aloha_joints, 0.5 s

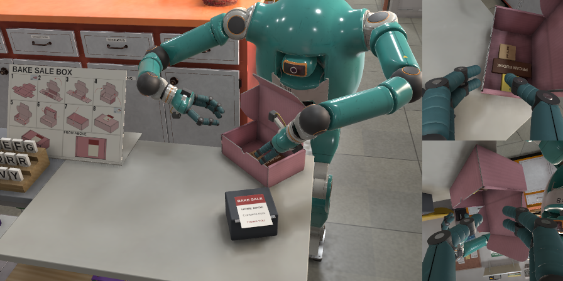R joints 40 69 -8 104 130 -79 -154, 424 -203 894, -14 88 -44, -99 -10 13, 30, tips 0 -24 146, 12 23 146, -12 23 147. L joints 104 43 -70 68 126 -80 16, 534 -6 875, -36 -55 -75, -87 49 7, 36, tips 0 27 146, 12 -26 146, -12 -26 147. Torso joints 388. Base. Camera 1535 233 1600, -77 -32 -55, -35 93 -5
[1.809, 0.748, -1.219, 1.186, 2.196, -1.397, 0.271, 0.28, 0.000, 0.027, 0.146, 0.012, -0.026, 0.146, -0.012, -0.026, 0.147, 0.698, 1.203, -0.142, 1.815, 2.271, -1.371, -2.694, 0.24, 0.000, -0.024, 0.146, 0.012, 0.023, 0.146, -0.012, 0.023, 0.147, 0.388, 0.000, 0.000, 0.000]

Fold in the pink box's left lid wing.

[1.837, 0.642, -1.254, 1.296, 2.099, -1.266, 0.358, 0.29, 0.000, 0.027, 0.145, 0.012, -0.026, 0.146, -0.012, -0.026, 0.146, 0.698, 1.203, -0.141, 1.815, 2.271, -1.370, -2.693, 0.24, 0.000, -0.023, 0.145, 0.012, 0.023, 0.147, -0.012, 0.024, 0.147, 0.388, 0.000, 0.000, 0.000]
